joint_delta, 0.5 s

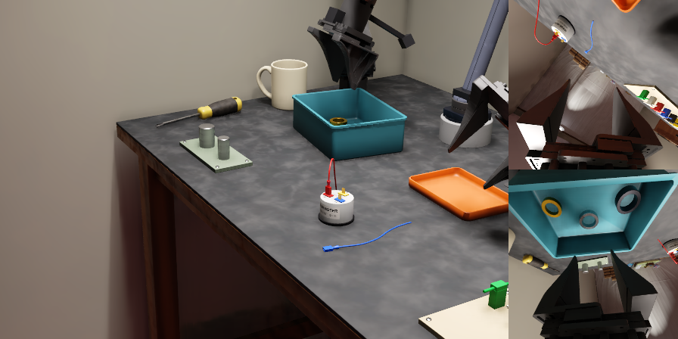R joints 58 -17 119 63 112 56, 209 -116 122, 45 1 -89, 0 100 1, 57. L joints -30 -54 152 30 57 8, 281 315 116, 84 -14 -52, -12 89 -44, 75. Camera 1082 1132 569, -44 -81 -39, -88 48 0

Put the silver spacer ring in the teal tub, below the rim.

R521497454556513522499
